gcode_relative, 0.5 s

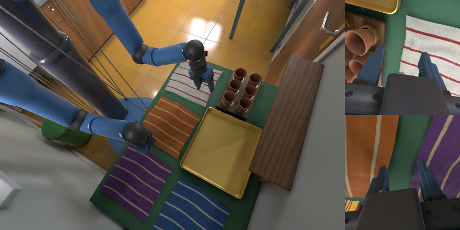R 432 -146 39, 1 -1 -100, 35 -94 1, 50. L 547 220 112, 31 0 -95, -95 1 -31, 59. Base. Camera 656 -197 796, -25 30 -92, 87 48 -8

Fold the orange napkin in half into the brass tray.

T1 G91 G1 X4.4 Y21.3 Z-0.7 A-0.1 B-0.5 C17.8 S50.0
T2 G91 G1 X-24.3 Y-40.0 Z-19.4 A-0.1 B3.6 C-0.5 S50.5
